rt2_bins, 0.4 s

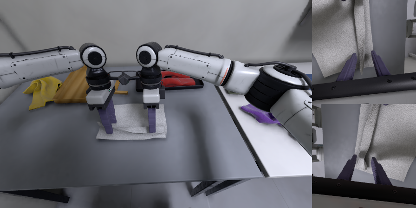R 422 14 43, -26 -1 -97, 97 3 -26, 46. L 418 173 42, -25 -1 -97, -97 -3 25, 46. Base. Head 0 48. Camera 149 0 465, 67 0 -74, 0 -100 0

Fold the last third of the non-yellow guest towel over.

0 127 127 120 129 86 128 164 126 126 120 129 86 128 164 128 128 128 128 128
